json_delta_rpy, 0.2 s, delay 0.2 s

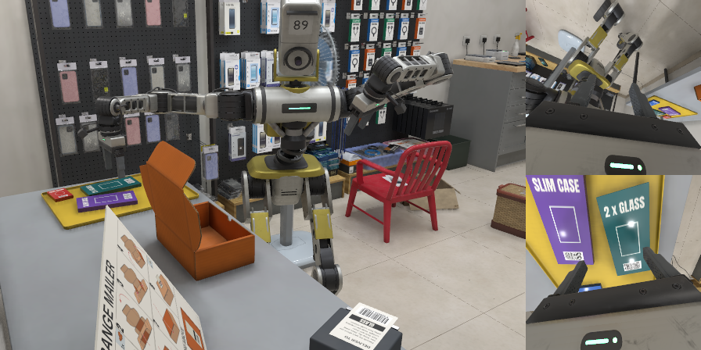R 125 -611 79, 0 0 -100, -88 -48 0, 100. L 324 123 250, -45 -21 -87, 58 -81 -11, 60. Base. Camera 1657 -360 602, -93 14 -34, 15 99 1

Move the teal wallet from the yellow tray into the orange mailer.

{"right": {"position": {"x": -1.5, "y": -0.5, "z": -0.6}}}
